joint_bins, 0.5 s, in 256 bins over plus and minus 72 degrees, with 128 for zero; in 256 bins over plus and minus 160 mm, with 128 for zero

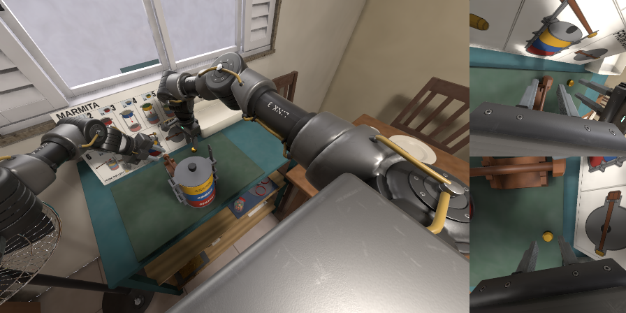R joints 93 5 -127 45 -64 28 -149, 676 -198 63, 0 1 -100, 97 24 0, 40. L joints 81 -1 -97 40 -49 19 -38, 687 -53 70, 12 -56 -82, 5 -82 57, 38. Torso joints 769. Base. Camera 114 -44 620, 53 -37 -76, -57 -82 0

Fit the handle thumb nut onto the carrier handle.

124 127 126 124 131 129 127 92 126 119 121 111 131 137 126 87 128 128 128 128
